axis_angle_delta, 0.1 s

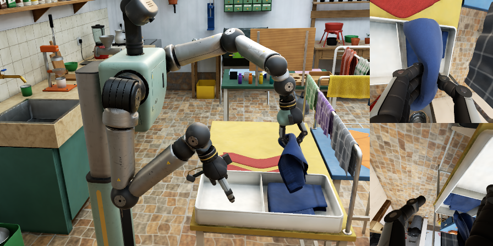R 423 -284 214, 42 2 -91, -33 94 -13, 106, tips 0 -21 144, 23 103 128, 0 103 129, -23 104 128. L 651 -3 279, 21 0 -98, 98 0 21, 5, tips 0 12 145, 23 -9 146, 0 -11 148, -23 -9 146. Base. Camera 471 -1271 869, -17 91 -37, 98 17 -4

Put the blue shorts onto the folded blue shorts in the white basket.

right position: 0.0 0.0 0.0; gripper: 10.6; thumb: 0.0 0.0 0.1; index: 0.0 -0.1 0.1; middle: 0.0 0.3 -0.3; ring: 0.0 0.0 0.1
left position: 1.5 -0.1 -0.2; rotation: 0.35 -0.94 0.00 0.7; gripper: 0.0; thumb: 0.0 -0.6 -0.3; index: 0.0 0.3 -0.1; middle: 0.0 0.7 -0.2; ring: 0.0 0.1 -0.1
base: 0.0 0.0 0.0
